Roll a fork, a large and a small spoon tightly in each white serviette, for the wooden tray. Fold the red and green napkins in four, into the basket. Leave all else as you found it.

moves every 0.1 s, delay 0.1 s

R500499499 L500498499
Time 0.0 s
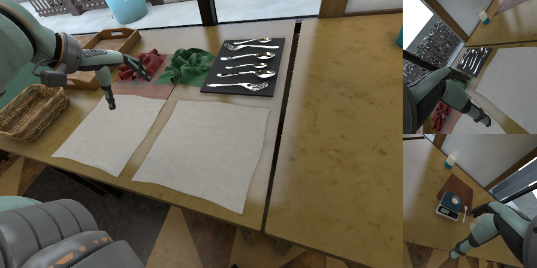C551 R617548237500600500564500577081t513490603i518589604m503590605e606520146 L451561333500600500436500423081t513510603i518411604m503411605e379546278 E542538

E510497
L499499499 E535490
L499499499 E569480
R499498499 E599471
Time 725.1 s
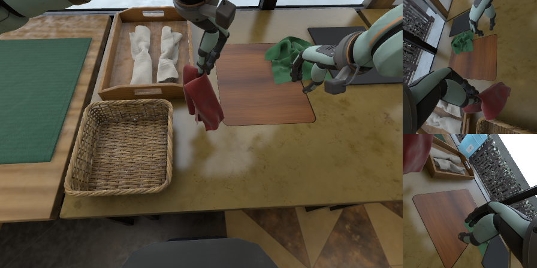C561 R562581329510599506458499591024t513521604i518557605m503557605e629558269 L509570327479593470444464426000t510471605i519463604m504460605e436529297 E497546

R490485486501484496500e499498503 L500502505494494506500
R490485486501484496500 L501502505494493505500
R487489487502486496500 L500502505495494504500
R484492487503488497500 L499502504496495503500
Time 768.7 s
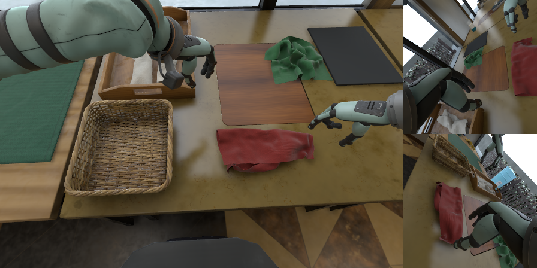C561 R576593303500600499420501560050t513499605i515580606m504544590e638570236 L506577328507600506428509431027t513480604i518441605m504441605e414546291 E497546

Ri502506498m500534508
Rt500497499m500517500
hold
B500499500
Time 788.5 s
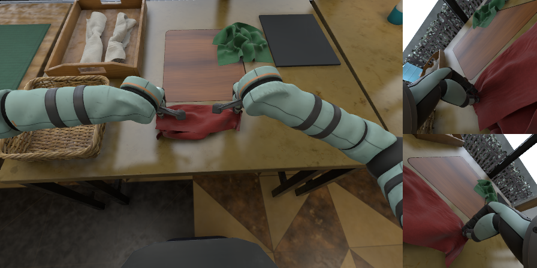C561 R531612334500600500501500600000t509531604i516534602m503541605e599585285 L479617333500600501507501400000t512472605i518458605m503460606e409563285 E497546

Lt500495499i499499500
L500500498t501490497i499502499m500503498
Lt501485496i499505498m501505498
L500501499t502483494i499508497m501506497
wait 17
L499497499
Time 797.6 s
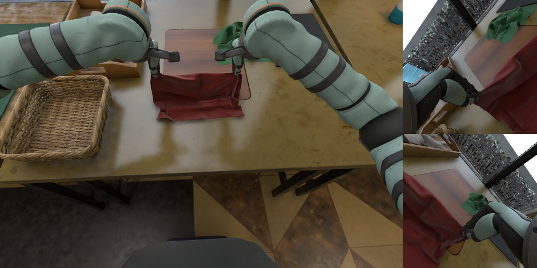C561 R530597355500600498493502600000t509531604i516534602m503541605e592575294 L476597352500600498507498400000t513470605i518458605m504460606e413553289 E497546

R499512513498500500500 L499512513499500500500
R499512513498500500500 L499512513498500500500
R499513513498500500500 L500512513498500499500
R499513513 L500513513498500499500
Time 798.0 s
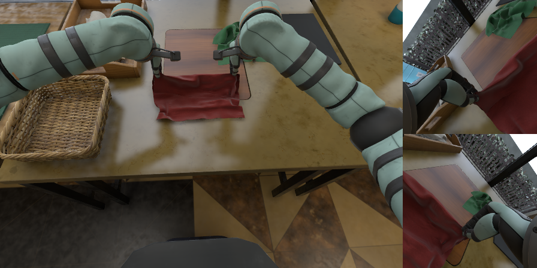C561 R529604361501600494493506600000t509531604i516534602m503541605e588576295 L476603358500600495507495400000t513470605i518458605m504460606e417557291 E497546

R499512513499500500500 L499513513498501500500
R499512513498500500500 L499512513
R500512513498500500500 L499512512499500500500
R500510509 L499510509
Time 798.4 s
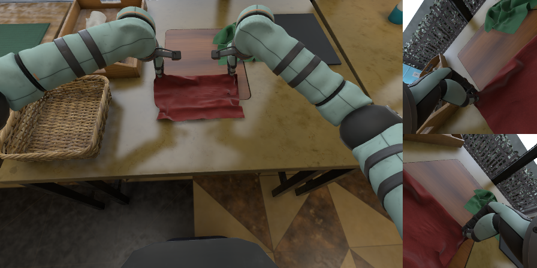C561 R529610367501600491493509599000t509531604i516534602m503541605e583576296 L475610364500600492506492401000t513470605i518458605m504460606e422560292 E497546

R500507506 L500507506
R499505504 L500506504
R499505503 L500505504
R500503502 L500502502
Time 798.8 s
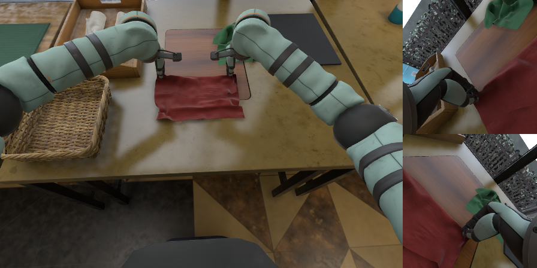C561 R528613370501600491493509599000t509531604i516534602m503541605e581577297 L475613367500600492506492401000t513470605i518458605m504460606e425561292 E497546

hold
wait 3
Lt501485495
Rt504508497i501502500m500502499 Lt501491497i500502499m499499499
Rt504496500i501514503m500512500 Lt500503499i500490500m499488500
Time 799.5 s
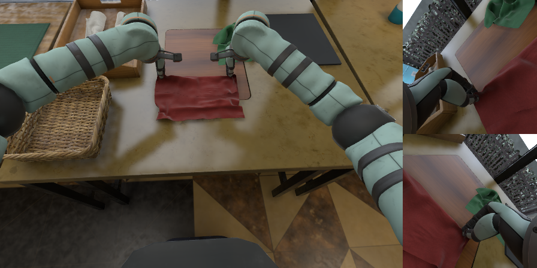C561 R529614370501600491493509599000t509531604i516534602m503541605e581577296 L475614367500600492506492401000t513470605i518458605m504460606e425562292 E497546

Rt504488501i501522503m500517501 Lt500511500i500483501m499479501
Rt503487501i501523502m500513501 Lt500514500i500482500m500483499
Rm500510500 Li500488500
Ri501508500 Lt500505500
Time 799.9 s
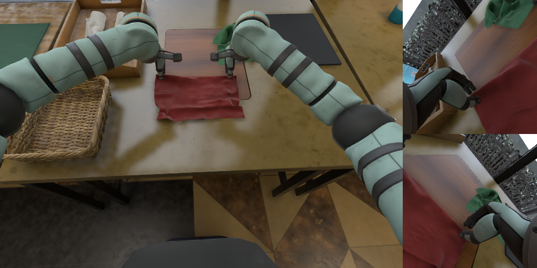C561 R529614370501600491493509599022t512521605i517556606m503556605e581577296 L475614367500600492506492401025t513479604i518442605m503442606e425562292 E497546

Lt500501500i500499500
hold
hold
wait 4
R500490498501501500500 L500491498
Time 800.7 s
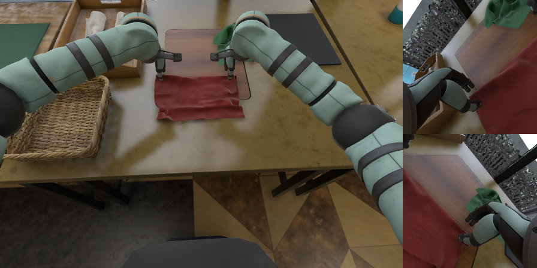C561 R529614370501600491493509599030t512518605i518560605m503560605e581577296 L475614367500600492506492401030t513482604i518440605m503440605e425562292 E497546

R500483497502501501500 L500484497501500500500
R500480496502500501500 L499481496502500500500
R500481495502500500500 L499481495502500500500e496490500
R501484489502500500500 L500485489502499500500
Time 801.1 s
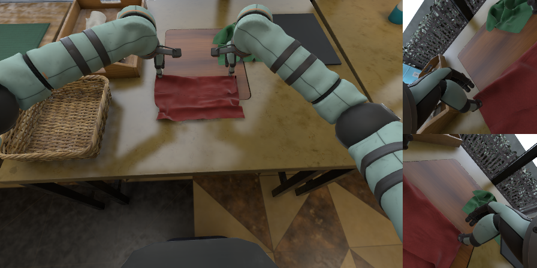C561 R529608370500600494494506600030t512518605i518560605m503560605e583575297 L475608366500600494506494400030t513482604i518440605m503440605e422558292 E497546

R501489482502500500500 L501489483502500500500
R501491479502500500500 L502491479502500500500
R501491479502500500500 L501491479502500500500
R501491479502500500500 L500491479502500500500
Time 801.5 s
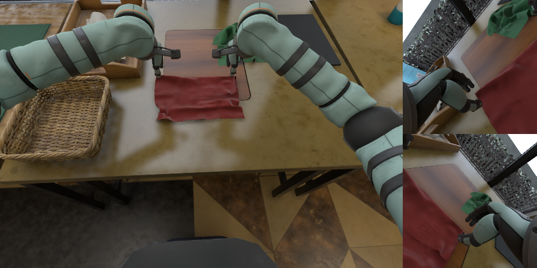C561 R529603363500600498494502600030t512518605i518560605m503560605e588577294 L476604359500600497507497400030t513482604i518440605m503440605e417557290 E497546

R501492479502500500500 L501492479502500500500
R502497479 L500497478
R502502477 L500502477
R503504477 L500503477
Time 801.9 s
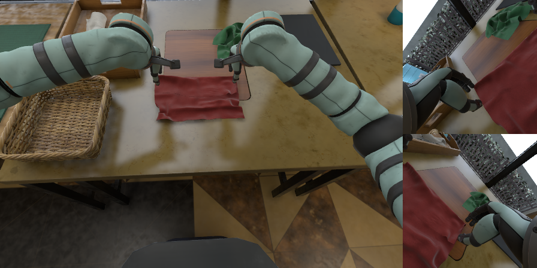C561 R530602354500600500494500600030t512518605i518560605m503560605e593580291 L476602351500600500507500400030t513482604i518440605m503440605e412557288 E497546

R503504477 L499504477
R503504477 L499505477
R503504478 L500504478
R501502486 L500501486
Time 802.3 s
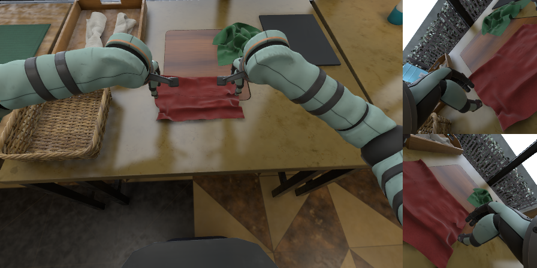C561 R531604344500600500494500600030t512518605i518560605m503560605e597583287 L476605341500600500506500400030t513482604i518440605m503440605e408558286 E497546

hold
L500499499
hold
R500499498 L501499498
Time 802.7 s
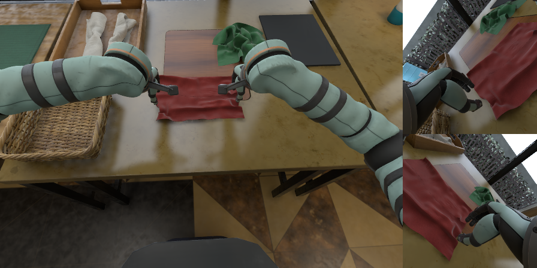C561 R532605342500600500494500600030t512518605i518560605m503560605e597583287 L476605339500600500506500400030t513482604i518440605m503440605e408558285 E497546

R501502495 L502502495
R501506492 L503506492501500500500
R501508492 L504508491
R501508492 L504508492501500500500
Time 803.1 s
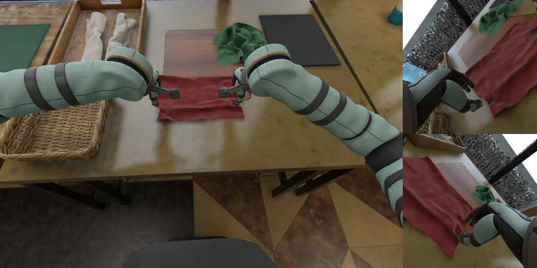C561 R532607340500600500494500600030t512518605i518560605m503560605e599585286 L477607337500600500507500400030t513482604i518440605m503440605e408560285 E497546

R501508491 L504508492501500501500
R501508492 L504508492501500501500
R501508494 L503508494501500500500
R500508496 L501508496e501504500
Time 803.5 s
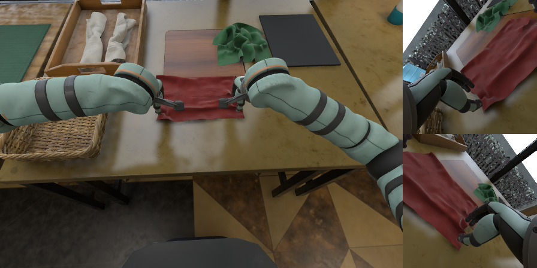C561 R532612337500600500494500600030t512518605i518560605m503560605e600587283 L478612334499600502506502400030t513482604i518440605m503440605e409563285 E497546

R500508498 L500508497
R500508498 L500507498
R500505499 L501505499
R499503499 L500504499
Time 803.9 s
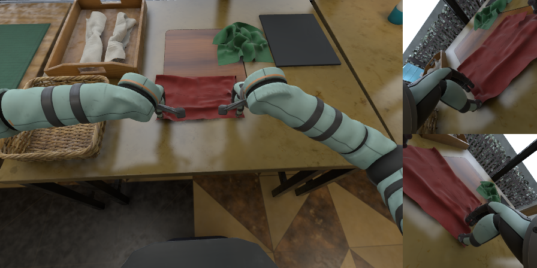C561 R532616336500600500494500600030t512518605i518560605m503560605e600589282 L479615333500600502507502400030t513482604i518440605m503440605e409564285 E497546

R500502499 L500503499
R500502499 L500502499
hold
hold
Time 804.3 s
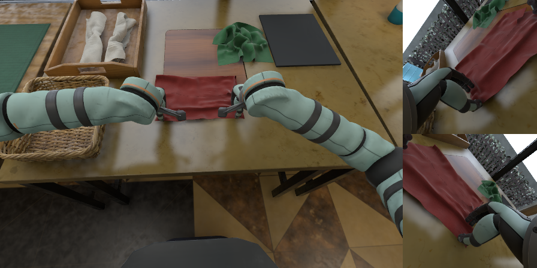C561 R532617336500600500494500600030t512518605i518560605m503560605e600589281 L479617333500600502507502400030t513482604i518440605m503440605e409565285 E497546

hold
R500499499 L500499499
R500500499 L500500499
R500501499
R500502499 L500501499
hold
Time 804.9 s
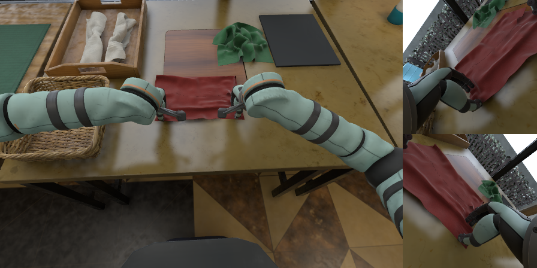C561 R532618337500600500494500600030t512518604i518561605m503560605e600590281 L479617333500600502507502400029t513481604i518440605m503440605e410565285 E497546

hold
Rt500506500i500495500m500496500 Lt500496500i500505500m500505500
hold
R500501499i500495500m500496500 Li500505500
Rt501505500i500495500m500496500 Lt500496500i500505500m500505500
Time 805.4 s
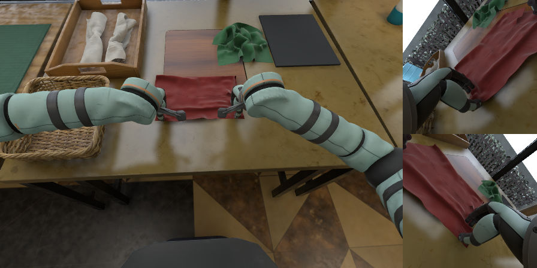C561 R532617337500600500494500600023t512522605i518557605m503557605e600590282 L479617333500600502506502400024t513480604i518444605m503444605e410565285 E497546

Ri500495500m500496500 Lt500496500i500505500
Rt500504500i500495500m500496500 Lt500495500i500505500m500505500
Rt500504500i500494500m500496500 Lt500494500i500506500m500505500
Rt500505500i500494500m500496500 Lt500494500i500506500m500505500
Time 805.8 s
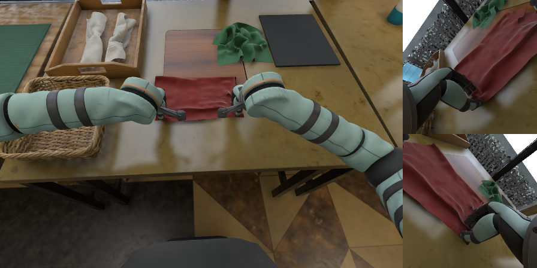C561 R532617337500600500494500600014t512526605i518552606m503552605e600590282 L479617333500600502506502400018t513479605i518449606m503449605e409565285 E497546

R500500500t500505500i500494500m500495500 L499501500t500493500i500506500m500505500
Rt500505500i500494500m500495500 Lt500493500i500506500m500505500
R500501499t500506499i500494499m500495500 Lt500492499i500506499m500505500
Rt500506499i500493498m500495500 L500501500t500491499i500507498m500505500
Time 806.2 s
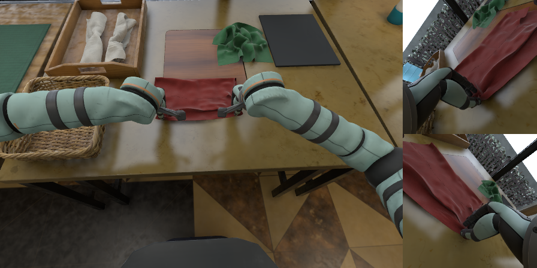C561 R532617337500600500494500600004t512530605i518545606m503547605e600589282 L479617333500600502506502400008t513476605i518455606m503455605e409565285 E497546

R500501499t500507499i500494498m500495500 Lt500491499m500505500
Rt500502500i500499500m500494500 Lm500505500
Rm501493499 Lt500495499i499500500m500501499
Rt501506498i499497499m501497498 Lt501490497i499504499m501503498
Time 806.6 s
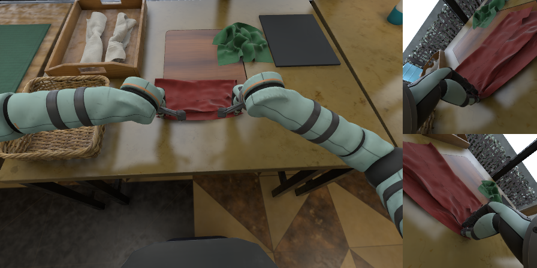C561 R532617337500600500494500600001t512530605i518544606m503543606e600589282 L479617333500600502506502400000t513472606i518459605m503459606e410565285 E497546

R500501499t501513496i499493497m501497497 Lt501484495i499508497m501505497
Rt501518494i499489496m500496497 Lt502482494i499510496
Rt502519494i499489496m500494497
hold
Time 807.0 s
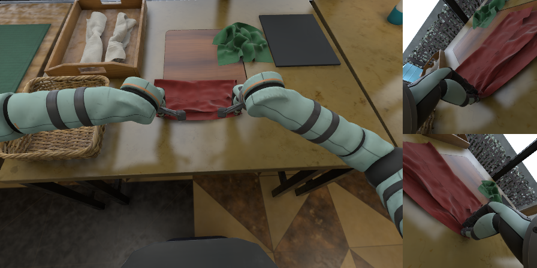C561 R532617337500600500494500600000t513531605i519543606m503543606e600589282 L479617333500600502507502400000t513471605i518459605m504459605e410565285 E497546

Lm500506498
Ri498489496m501493497
Lt502482494i499510496
Lt502481494m501505497
Rt501519493
Rm501492496
Lm501506497
hold
R500501499
hold
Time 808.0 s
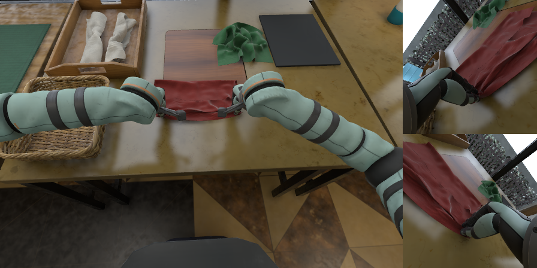C561 R532617337500600500494500600000t513531606i518542605m504544606e600589282 L479617333500600502507502400000t513471606i518459605m503460606e410565285 E497546

hold
R500497500 L499496499
R500492500 L499492500
R500488500500499499500m500494497 L499489500
R500487500 L499487500
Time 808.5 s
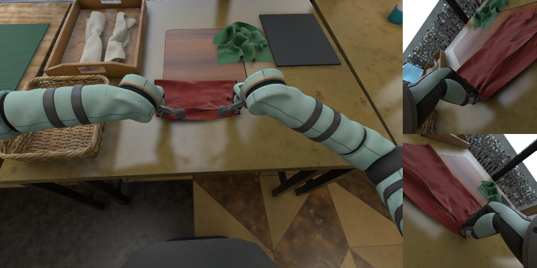C561 R532614336500600500493500600000t512532605i518542605m504541605e600588282 L478615333500600502507502400000t513471606i518459605m503460606e409563284 E497546

R500487499 L499487499i498511495
R501489499 L500488499
R501493500 Lt502481493
L500497500
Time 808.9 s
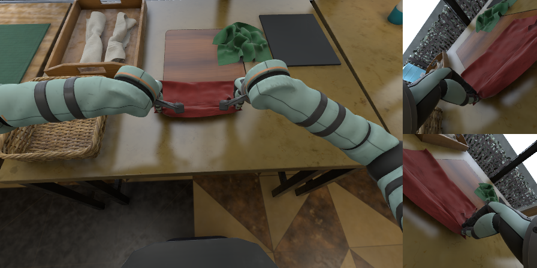C561 R533611337500600500493500600000t512532605i518542605m503540605e600586284 L478611333500600502507502400000t512470606i514458605m503460606e409561285 E497546

R500498499
hold
hold
hold
R499490501502500500500 L499490501501500500500
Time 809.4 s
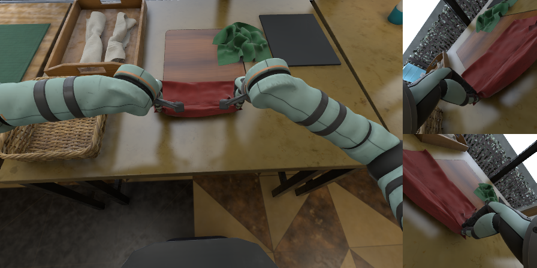C561 R533610337500600500493500600000t512532605i518542605m503540605e600586284 L478610334500600502507502400000t512470605i514458605m503460606e409561285 E497546

R499481504503500501500 L498481503502500500500
R499478505503500501500 L498478504502500500500
R499478504503500500500 L498478505502500500500
R498478504503500500500 L499479505502500500500
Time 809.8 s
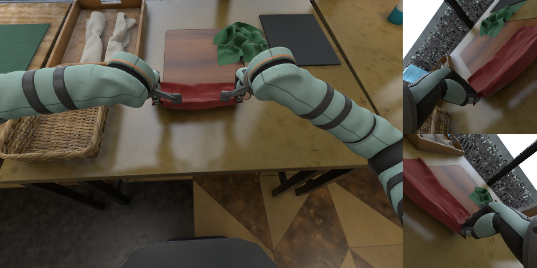C561 R532602339500600504493496600000t512532605i518542605m503540605e599583286 L477602336500600505506505400000t512470605i514458605m503460606e408557286 E497546

R498478504503501500500 L499478504502500500500
R499478504503501500500 L498478504502500500500
R499478505503500500500 L497478505503501500500
R498476505503500501500 L498476505503501500500
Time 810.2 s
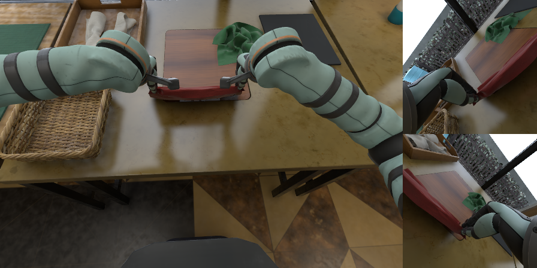C561 R531593342500600508494492599000t512532605i518542605m503540605e598579289 L476593338500600508506508401000t512470605i514458605m503460606e407552286 E497546

R498474506504500500500 L498474506504500500500
R499474506504500500500 L498473507504499500500
R499473507504500500500 L498474507504500500500
R499473507504500500500 L498473507504500501500
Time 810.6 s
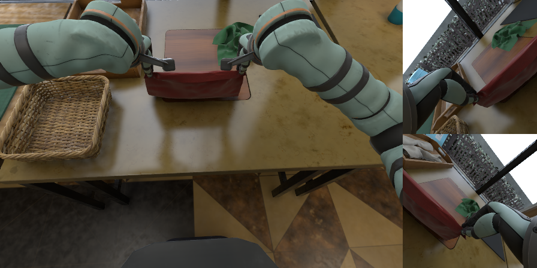C561 R531582345499599514494486599000t512532605i518542605m503540605e596573293 L476582342500599514506514401000t512470605i514458605m503460606e407547286 E497546

R498473507504500500500 L498474506504500501500
R498473507505500501500 L498473506505500500500
R499474505505500501500 L498473506505500500500
R499475502504500500500 L498475503504500500500
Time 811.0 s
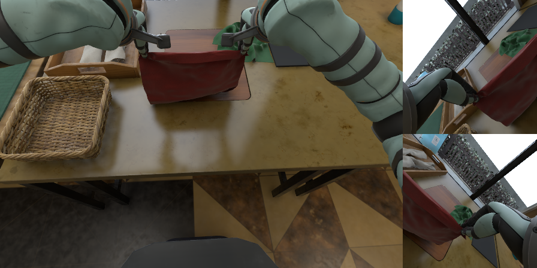C561 R530571349498598521494479598000t512532605i518542605m503540605e595568296 L475571345499598520506520402000t512470605i514458605m503460606e407542286 E497546

R499477500503500500500 L498477500503500500500
R498477499504500500500 L498477499503500500500
R499477498504500500500 L499478498504500500500
R499477498503500500500 L499478498504500500500
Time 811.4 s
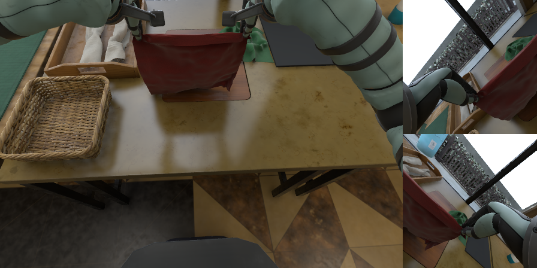C561 R529561349498597526494474596000t512532605i518542605m503540605e593563298 L474561346499597525506525403000t512470605i514458605m503460606e406537286 E497546

R499478498503500500500 L499478498503500501500
R499478498504500500500 L499477498503500501500
R499479498504500500500 L499479499504500500500
R499486498 L499487499
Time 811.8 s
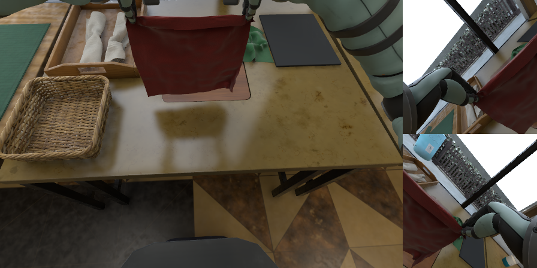C561 R529552349498595531494469595000t512532605i518542605m503540605e592557300 L473552346498595530505530405000t512470605i514458605m503460606e406533285 E497546

hold
L500498499
hold
hold
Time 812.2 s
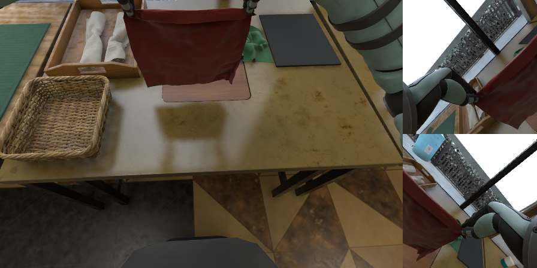C561 R529551349498595531494469595000t512532605i518542605m503540605e592557300 L473551346499595531505531405000t512470605i514458605m503460606e406533285 E497546

hold
hold
hold
hold
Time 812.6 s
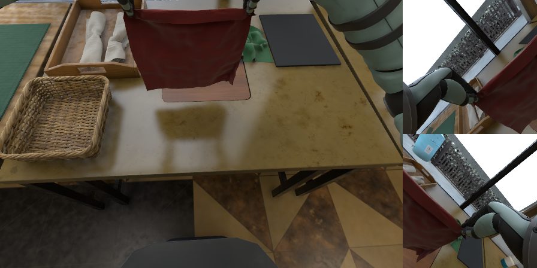C561 R529551349498595531494469595000t512532605i518542605m503540605e592557300 L473551346499595531505531405000t512470605i514458605m503460606e406533285 E497546

hold
hold
hold
hold
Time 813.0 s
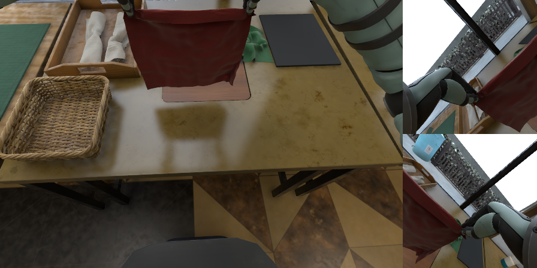C561 R529551349498595531494469595000t512532605i518542605m503540605e592557300 L473551346499595531505531405000t512470605i514458605m503460606e406533285 E497546

hold
hold
hold
hold
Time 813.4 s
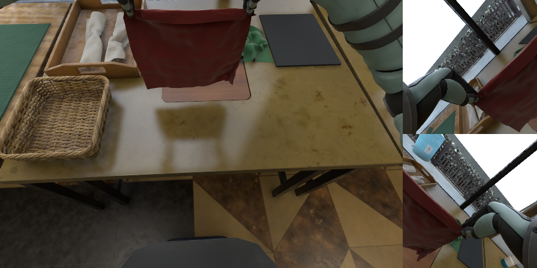C561 R529551349498595531494469595000t512532605i518542605m503540605e592557300 L473551346499595531505531405000t512470605i514458605m503460606e406533285 E497546

hold
hold
R501501492 L500501492
R501504486499500500500 L501504485499500500500
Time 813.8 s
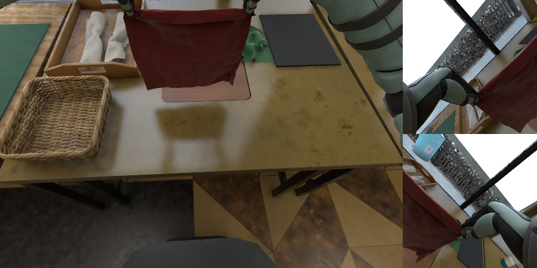C561 R529552348498595531494469595000t512532605i518542605m503540605e593557300 L473552345499595531505531405000t512470605i514458605m503460606e406533285 E497546

R501505483 L501505483
R501505483498500500500 L501505483499499500500
R502506483 L501506483498499500500
R501506483 L501506484
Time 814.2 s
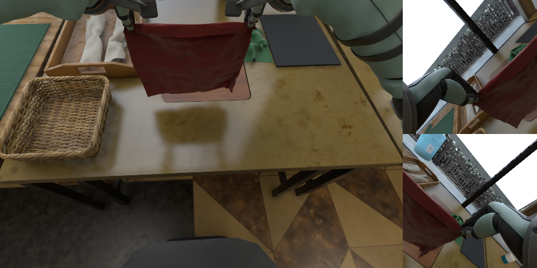C561 R529555341498596529494471595000t512532605i518542605m503540605e596557299 L474555338498596529506529405000t512470605i514458605m503460606e404532284 E497546

R501505483499500500500e504504498 L501505484499500500500
R501505486498500500500 L501505485498500500500
R500506496497500500500 L500507496497500500500
R500508507497500500500 L499508508497500500500
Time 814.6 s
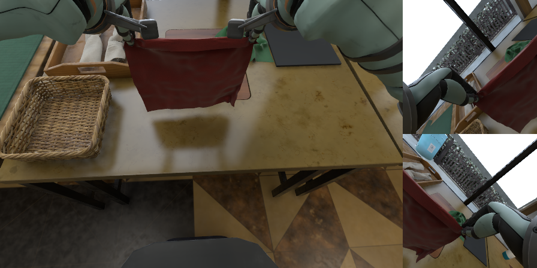C561 R530558337498596527494473596000t512532605i518542605m503540605e597557298 L474558333499596527506527404000t512470605i514458605m503460606e403532283 E497546

R499509513497500500500 L499508513497500500500
R499508514497500500500 L500508514497500500500
R499507513497500500500 L500508513497500500500
R500508512497500500500 L499508512497500500500
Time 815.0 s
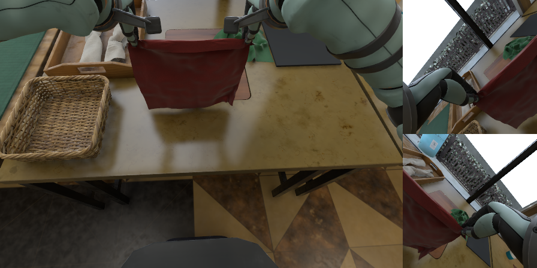C561 R529562343498598522494478597000t512532605i518542605m503540605e595561298 L474562339499598521506521403000t512470605i514458605m503460606e405535284 E497546

R500509512498500500500 L499509512498500500500
R499510513498500500500 L499510513498500500500
R499511513498500500500 L500511513498500500500
R500512512498500500500 L499511512498500500500
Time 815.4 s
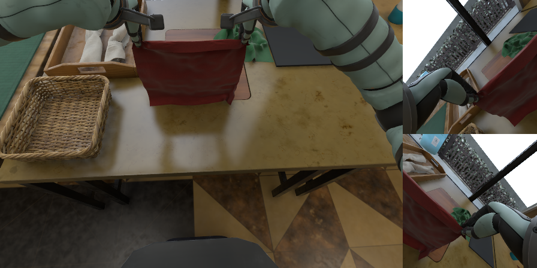C561 R529568349498598518494482598000t512532605i518542605m503540605e593565298 L473567345499598518506518402000t512470605i514458605m503460606e407539286 E497546

R500511512497500500500 L499511512498500500500
R499510512 L499511512498500500500
R499511512498500500500 L499511513497500500500
R499511512497500500500 L500511513497500499500
